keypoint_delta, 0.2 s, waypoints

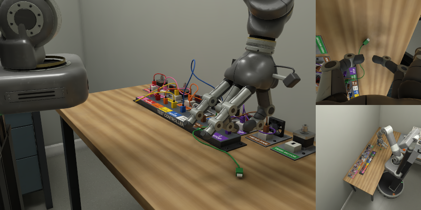R 183 273 635, -16 98 -6, -85 -17 -49, 20, tips 0 -23 158, 30 125 157, 0 20 160, -30 124 157. Base. Camera 378, 0 31 95, 100 1 0

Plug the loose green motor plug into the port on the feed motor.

R510513513466495483504490461t500500500i500501500m500500501r500500500 B500500499
